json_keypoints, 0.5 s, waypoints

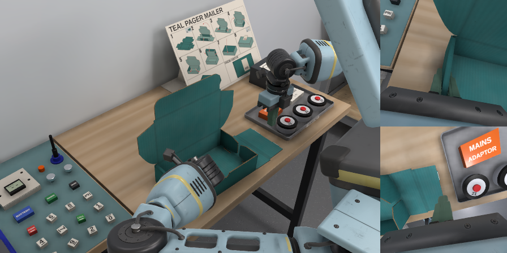R 497 -228 76, 0 -1 -100, -9 -100 1, 0. L 548 167 24, 63 -5 -78, -9 -100 0, 10. Base. Camera 0 658 824, 55 -56 -62, -71 -70 1
{"right": {"points": [496.6, -226.9, 195.7, 497.5, -218.1, 75.6, 495.7, -238.0, 75.8]}, "left": {"points": [472.7, 173.4, 117.5, 546.8, 152.6, 24.3, 549.3, 182.0, 24.4]}, "base": [0.0, 0.0, 0.000]}

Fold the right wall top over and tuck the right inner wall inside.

{"right": {"points": [491.4, -236.2, 132.6, 492.1, -227.4, 12.5, 490.3, -247.3, 12.7]}, "left": {"points": [471.7, 172.5, 100.6, 547.8, 153.0, 8.8, 550.1, 181.4, 9.1]}}
